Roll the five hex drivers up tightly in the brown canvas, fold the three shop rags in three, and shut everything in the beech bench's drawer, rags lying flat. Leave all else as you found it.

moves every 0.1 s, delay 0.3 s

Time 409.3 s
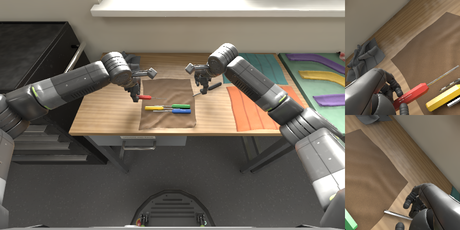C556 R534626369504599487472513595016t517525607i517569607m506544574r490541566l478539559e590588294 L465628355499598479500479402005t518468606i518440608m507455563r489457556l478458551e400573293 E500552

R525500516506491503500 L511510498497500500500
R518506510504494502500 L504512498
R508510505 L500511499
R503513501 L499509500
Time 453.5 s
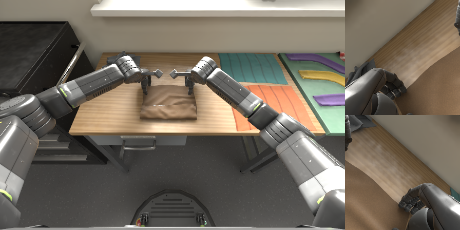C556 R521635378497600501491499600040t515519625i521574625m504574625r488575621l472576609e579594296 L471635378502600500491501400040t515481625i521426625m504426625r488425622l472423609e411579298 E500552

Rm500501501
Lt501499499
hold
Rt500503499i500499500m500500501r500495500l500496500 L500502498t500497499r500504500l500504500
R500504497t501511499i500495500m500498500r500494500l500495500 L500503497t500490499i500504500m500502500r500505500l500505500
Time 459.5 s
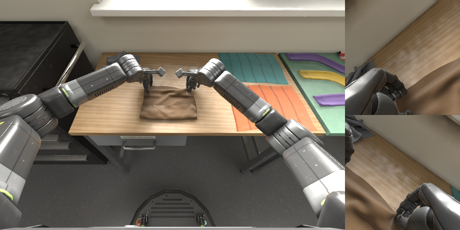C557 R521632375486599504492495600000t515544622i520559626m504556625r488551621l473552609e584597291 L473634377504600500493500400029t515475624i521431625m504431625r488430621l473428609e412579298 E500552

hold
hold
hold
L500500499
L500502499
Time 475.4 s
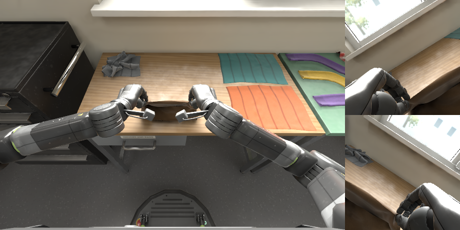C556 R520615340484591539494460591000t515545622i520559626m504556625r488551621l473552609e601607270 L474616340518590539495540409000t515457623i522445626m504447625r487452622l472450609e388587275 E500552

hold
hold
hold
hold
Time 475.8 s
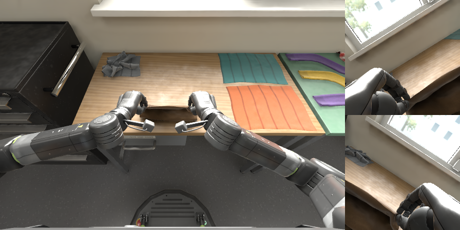C556 R520618336484589542494456590000t515545622i520559626m504556625r488551621l473552609e601609267 L474618337518589542495543410000t515457623i522445626m504447625r487452622l472450609e387588273 E500552

R500501497502500501500 L501501497502500500500
R500504494503500501500 L501503494503501500500
R500506492503500500500 L501506492504501500500
R500506492503500500500 L499506492504500500500
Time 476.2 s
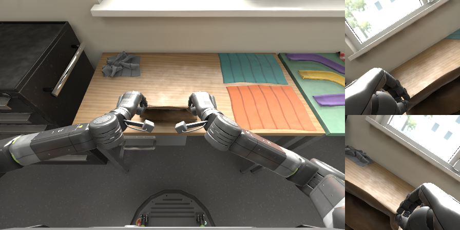C556 R520618336483589543494455589000t515545622i520559626m504556625r488551621l473552609e601609267 L474619337518589543495544410000t515457623i522445626m504447625r487452622l472450609e387589272 E500552

R500508491504500500500 L499508492504500500500
R500509491504500500500 L500509492504500500500e499504493
R500510492504500501500 L500509492504500500500
R500510493504500501500 L500509492504500500500
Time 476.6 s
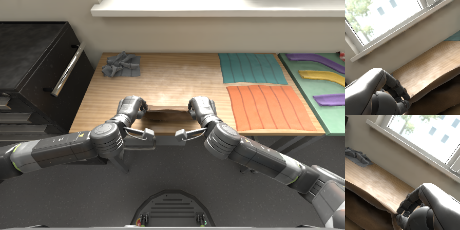C556 R520621333483586547494451587000t515545622i520559626m504556625r488551621l473552609e602611262 L474622334518586547495549413000t515457623i522445626m504447625r487452622l472450609e386591269 E500552

R500511493504500500500 L500510493504500499500
R501511494504500500500 L500510494504500499500
R500511495504500500500 L500511495503500500500
R500510495503500500500 L500510495503500500500
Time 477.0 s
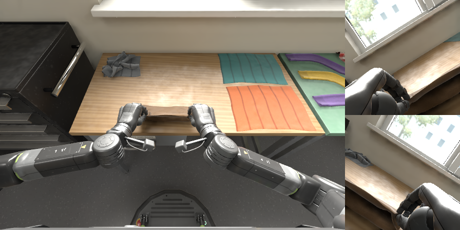C556 R520626330483583552495446584000t515545622i520559626m504556625r488551621l473552609e603613256 L474626331519583552495554416000t515457623i522445626m504447625r487452622l472450609e386594265 E500552

R500509496503500501500 L500508496503500500500
R500507497503500500500e502500496 L500507497503500500500
R500504499e501499499
Re501500500
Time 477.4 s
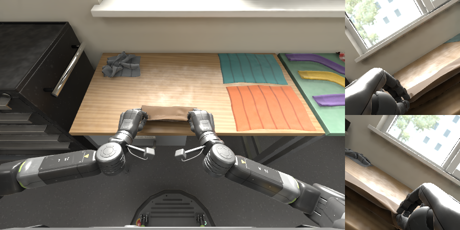C556 R520630328482581556495442581000t515545622i520559626m504556625r488551621l473552609e603614252 L473630329519580556495558419000t515457623i522445626m504447625r487452622l472450609e386596262 E500552

R500500500 L500500500
L500500500
hold
hold
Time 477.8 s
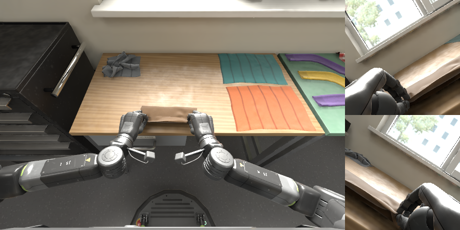C556 R520631328482580558495441580000t515545622i520559626m504556625r488551621l473552609e603614252 L473631329519580557495559420000t515457623i522445626m504447625r487452622l472450609e387597262 E500552

R500500501 L500500501
hold
R501500501 L500499501
L500499501
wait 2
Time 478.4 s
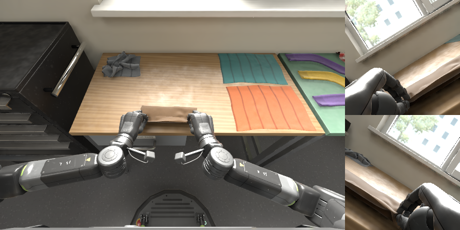C556 R520631328482580558495441580000t515545622i520559626m504556625r488551621l473552609e603614252 L473631329519580557495559420000t515457623i522445626m504447625r487452622l472450609e387597262 E500552

Rt503520490i500483493r500501500l500501500 Lt502486494i498510495r500499500l500499500
Rt501508496i501490496m501497498r500504500l499505500 Lt501495498i499504498m500499500r500494500l499494501
Rt500494501i501498499m501503500r500508500l500505500 L500499499t500506500i499497499m500494500r500494499l500491500
R500499500t500489502i501501499m500504500r500509500l499508500 Lt500510502i500495500m500493501r500489500l500490500
Rt499488503i501502500m500504500l500507500 Lt500511502i500495500m500494501
Rt499492502 Lt500506501m500498500l500496500
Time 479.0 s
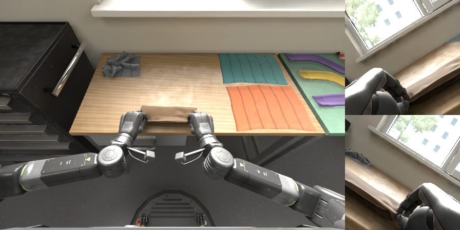C556 R520631329482580558495441580000t516544622i520559625m504556625r488553621l472555609e603614252 L473631330519580557495559420000t515457623i521444626m504446625r487449622l472446609e387597262 E500552

R500499499t500498500m500501500 Lt500502500i500499500
L500499499
R500499498t500501500 L500498499t500499500
R500498498 L500498498
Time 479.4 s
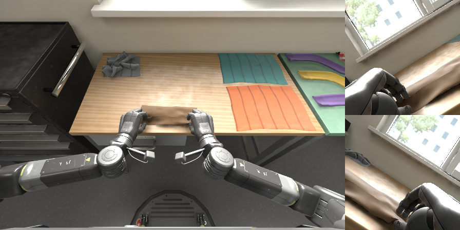C556 R520631329482580558495441580013t515532625i521560625m504561625r488561621l472563609e603614252 L473631329519580557495559420013t515467625i521439625m504440625r487439622l472438609e387597262 E500552

R500498498t500494500i499507500m500506500r500506500l500506500 L501498498t500505500i500495500m500494500r500494500l500494500
R501498498t500493500m500507500r500507500l500507500 L501498498t500507500i500493500m500493500r500493500l500493500
R501498498 L501498498
R500497498i500502500 L500497497
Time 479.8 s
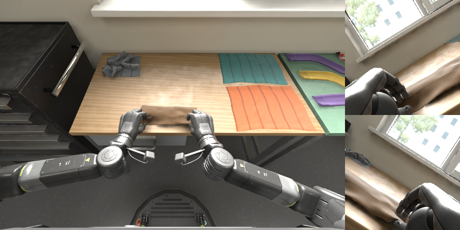C556 R520631328482580558495441580013t515533624i522560625m504561625r488561621l472563609e603614251 L473631329519580557495559420012t515467624i521439625m504440625r487439622l472437609e386597261 E500552

R500497498 L500497497
R500497497 L500497497
R500497496 L500497497
R500496496 L500496496
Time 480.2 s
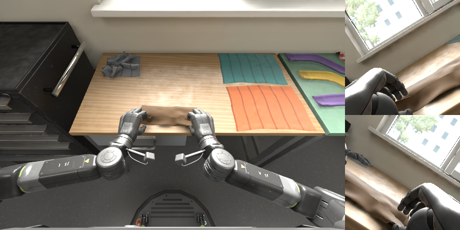C556 R520630327482580558495441580026t515526624i521567625m504568625r488568621l472570609e604614251 L473630328519580557495559420025t515473624i521432625m504433625r487432622l472430609e386597261 E500552

R500495495 L500495495
R500494494 L500493494
R500492495499500501500t500494500i500506500m500505500r500505500l500506500 L500492495499500500500t500506500i500495500m500494500r500495500l500494500
R501490497497500500500t500489500i500511500m500511500r500511500l501510500 L500491496497500500500t500511500i500489500m500489500r500489500l501490500e498494505
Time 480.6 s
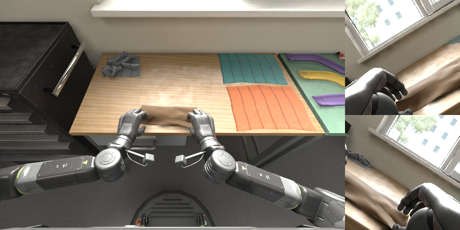C556 R520629325482580558495441580026t515526624i521567625m504568625r488568621l472570609e604614250 L473629326519580557495559420026t515474624i521432625m504433625r487432622l472430609e386597260 E500552

R501489501494500500500t500484500i500515500m500515500r500513500l501512500 L500489501494500500500t500515500i500485500m500485500r500485500l501488500
R502488505490500500500t500483500i500516500m500516500r500514500l501513500 L499487505490500501500t500517500i500484500m500483500r500483500l500484499
R502486509487500500500m500511500r500512500 L499487509487499501500
R502485512485500499500 L498486511485499501500m500494500
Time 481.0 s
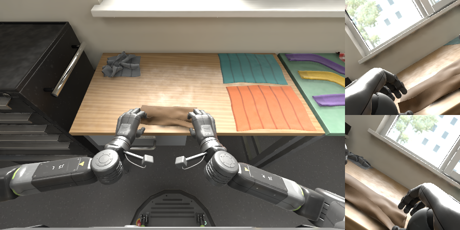C556 R520625323482581555495443582042t515519624i521576625m504576625r488576621l473578609e604614252 L473625324519581555495557418042t515481624i521424625m504425625r487424622l473422609e385594262 E500552

R501486512485501499500r500503500l499503499e492490532 L499485511485500501500
R501486512485501500500 L498485511485500501500l501501500
R502486511485500500500 L498486510485500501500
R502486511485500500500 L499487510485500501500
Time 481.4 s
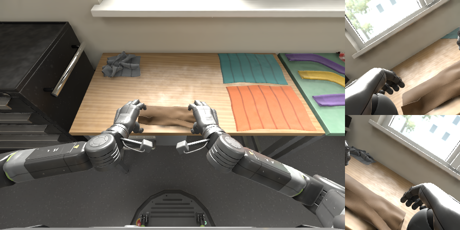C556 R520620326483591539495460591070t515504624i521589625m504589625r488590621l473589609e601611263 L472620327518590539495540409069t515495625i521411625m504411625r487410622l472409608e385588269 E500552

R501488509488500500500 L500488508488500501500l500501501
R501492506492500499500 L500491505492500500500
R501495502495500500500 L499495502495500500500l499500500
R501497500 Ll500498499
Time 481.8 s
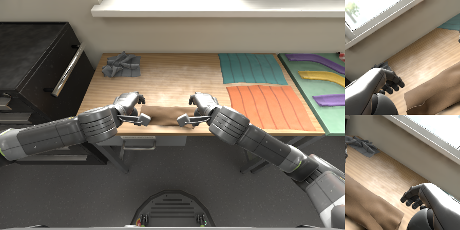C556 R521616330483596521495478597071t515504624i521589625m504589625r488590622l472590609e599608272 L472616330517596521495522403070t515496624i521411625m504411625r487410622l473410608e386584275 E500552

R501499499500500500500 Ll500498499
L501499499
hold
hold
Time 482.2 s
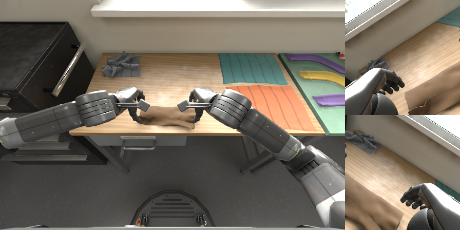C556 R521614331483598512495487599071t515504624i521589625m504589625r488590622l472590609e597606275 L471614331516598513495514401070t515496624i521411625m504411625r487410622l473412609e387581278 E500552

hold
R500499499 L501499499
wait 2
L500499499
hold
Lt500497500i500503500m500503500r500502500l499500500
L501500499t500492500i500508500m500508500r500508500l499505500
L501501499499500501500t500488500i500512500m500512500r500512500l499508499e501497504
L502503500497499502500t500497500i500501500m500501500r500507500l499502499
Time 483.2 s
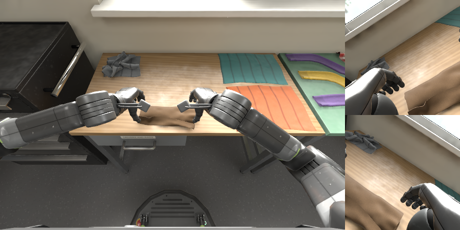C556 R521614331483598513495486599071t515504624i521589625m504589625r488590622l472590609e597606275 L472614331516598513495514401070t515496624i521411625m504411625r487410622l473412610e387581278 E500552

L502504501496499502500t501486499i500507500m500503500r500505500l500502498
L503506500495499503500t500498500i500503500m500504500l500496499
L502507500495499503500t500498500m500505500l500502500
L503506500495499503500t500493499i500505499
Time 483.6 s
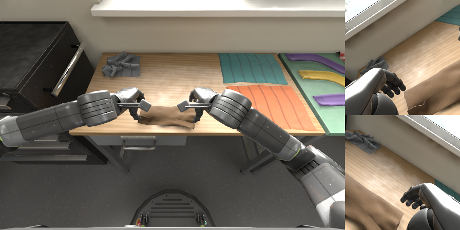C556 R521613331483598513495486599071t515504624i521589625m504589625r488590622l472590609e597606276 L472614331515598511495512401051t515487625i521420625m504420625r487420622l473420610e388580279 E500552

L502506501495498503500t500501500i500501500
L502506501495498503500t500502500i500499500
L502507501495499503500
L502507500495499503500
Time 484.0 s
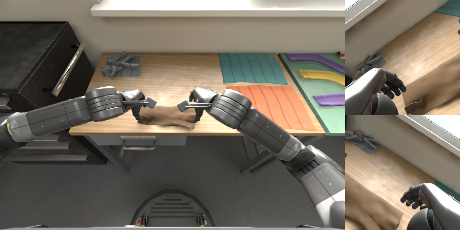C556 R521613331483598513495486599071t515504624i521589625m504589625r488590622l472590609e597606276 L473618331510599503497503400039t515479624i521426625m504423625r487423622l472421610e392581283 E500552

L502507500495499502500
L502508500
L501509500498500501500
L501510499
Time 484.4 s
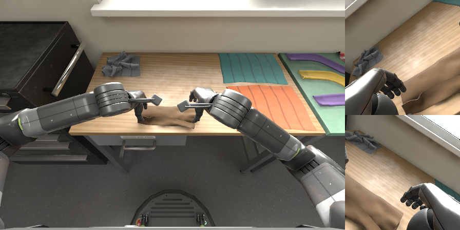C556 R521613331483598513495486599071t515504624i521589625m504589625r488590622l472590609e597606276 L473621331506600496499496400044t515482624i521424625m504423625r487423622l472421610e395582285 E500552

L500510499
L500510499
L500509499
L500506499
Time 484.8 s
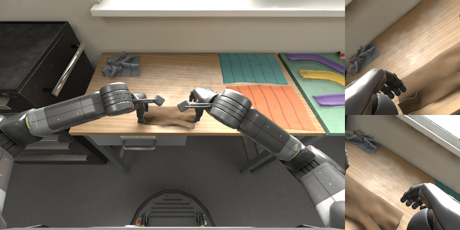C556 R521613331483598513495486599071t515504624i521589625m504589625r488590622l472590609e597606276 L474625332505600493499493400044t515483624i521424625m504423625r487423622l472421610e396584285 E500552

L500503499
L500501500
hold
hold
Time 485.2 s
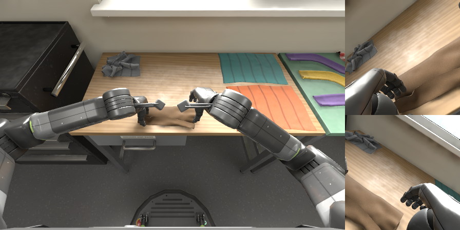C556 R521613331483598513495486599071t515504624i521589625m504589625r488590622l472590609e597606276 L474629332505600493499493400044t515483624i521424625m504423625r487423622l472421610e396585284 E500552

hold
L500499498503499500500t500499500i500501500m500501500r500502500
L500499497505499500500t500496500i500502500r500506500l500505500
L501500495505500500500t500498500m500502500r500502500l500501500
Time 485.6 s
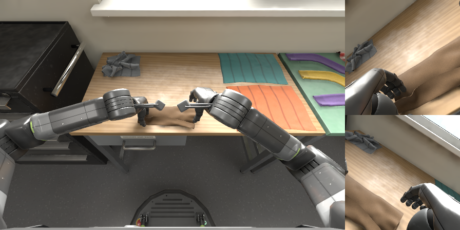C556 R521613331483598513495486599071t515504624i521589625m504589625r488590622l472590609e597606276 L473630332505600493499493400044t515483624i521424625m504423625r487423622l472421610e396586284 E500552

L501502495504500500500t500497500i500502500m500501500r500505500l500505500
L500503494504500500500t501491499i500505500m500503500
L500504495505500500500t500496500m500504500r500504500
L500503495505500500500t500498500i500504500m500505500l500502500
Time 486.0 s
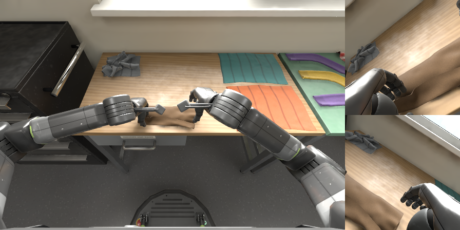C556 R521613331483598513495486599071t515504624i521589625m504589625r488590622l472590609e597606276 L474630331505600499500499400040t515480624i521426625m504425625r487426622l472424610e395587283 E500552

L500503495505500500500t499498500i500504500m500505500r500503500l500504500
L500503496504500500500m500505500e498500497
L500504497503500500500t500497500m499500500r500504500l500505500
L500502498502500500500t500500501i500502500m500501500l500502500
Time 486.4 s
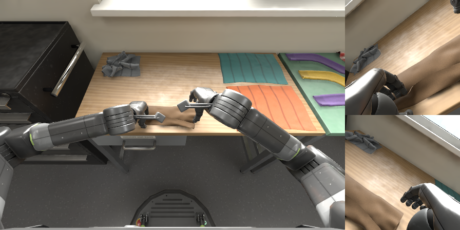C556 R521613331483598513495486599071t515504624i521589625m504589625r488590622l472590609e597606276 L474631329505600506500506400030t516475624i521431625m504430625r487431622l472428610e394588281 E500552

L500502498502500500500t501500500i500501500r500504500l500503500
Lt501492498i500505499m500504499r500504500l500504500
Lt500498500i500502500m500502500r500500499l500500499
R500499499 Lt500498500i500501500m500501500r500502500l500502500
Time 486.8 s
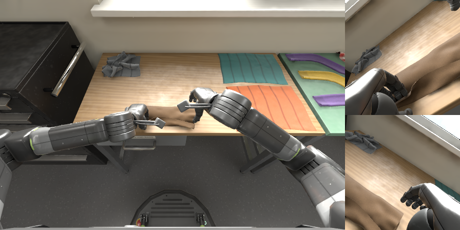C556 R521614331483598513495486599071t515504624i521589625m504589625r488590622l472590609e597606276 L474633329505599510500510400025t515473624i521434625m504432625r487435622l472433610e394589280 E500552

Lt500494499i500503500m500501500r500502500
L500500499t499498500i500502500m500504500r500501500l501501500
Lt500497499i500502499m500501500r500502500l501502500
Lt499502501i500500501m500501500r500499500l500499500
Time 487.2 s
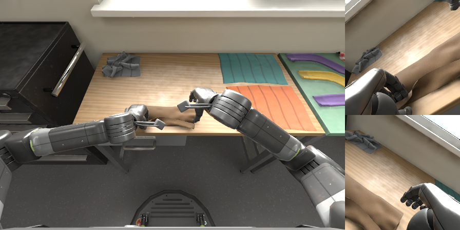C556 R521614331483598513495486599071t515504624i521589625m504589625r488590622l472590609e597606276 L474634329505599511500511401017t516468624i521437625m504435625r487438622l472436610e394589279 E500552

Lt500499500i500501500r500503500l500503500
Lt501492498i500505499m500503499
Lt500499501i500502500m500504501r500501500l500501500
Lt500499500i500501500m500499500r500502500l500502500
Lt500493498i500504499m500501499r500503500l500503500
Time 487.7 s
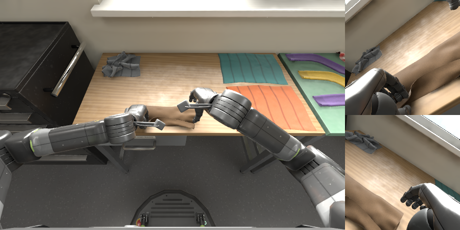C556 R521614331483598513495486599071t515504624i521589625m504589625r488590622l472590609e597606276 L473634328505599511500511401012t515466624i521440625m504437625r487440622l472438609e394590279 E500552

Lt501484494i499509497m500504498r500504500l500504500
L501499500t501485494i499509497
hold
L500498500m500502500
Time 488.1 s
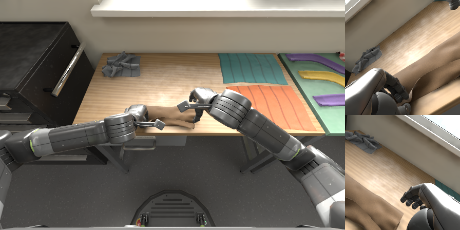C556 R521614331483598513495486599071t515504624i521589625m504589625r488590622l472590609e597606276 L473634328505599511500511401002t516459622i521444624m504439624r487443622l472441609e394590279 E500552

L500498501l500501500
Lt502490496i500508497r500501500
Li500509497m500502499
Ll500501500
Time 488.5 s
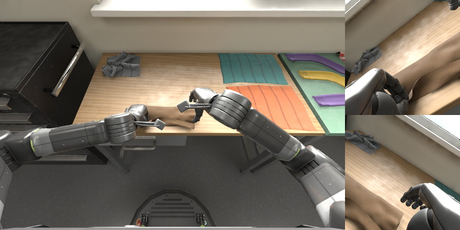C556 R521614331483598513495486599071t515504624i521589625m504589625r488590622l472590609e597606276 L474634329505599511500511401000t515455621i521444624m504443624r487445622l472443609e394590279 E500552

Lr500501500
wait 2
L500497499502500500500
L500494499503500499500
L499491498505500498500
L500488498506500498500
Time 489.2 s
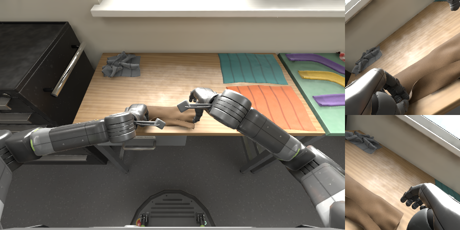C556 R521614331483598513495486599071t515504624i521589625m504589625r488590622l472590609e597606276 L474633329505599511500511401000t515456621i521445624m504444623r487447622l472445609e394590279 E500552

L500488498507501498500
L500488498507501498500
L499490498506500498500
L500493499504500499500
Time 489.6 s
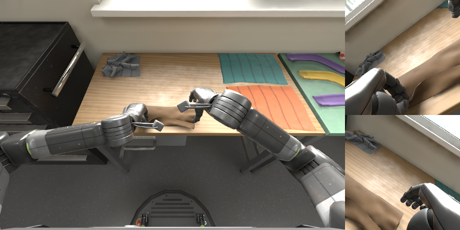C556 R521614331483598513495486599071t515504624i521589625m504589625r488590622l472590609e597606276 L474629329508598518500518402000t515456621i521445624m504444623r487447622l472445609e392589278 E500552

hold
hold
hold
L500498498502500499500
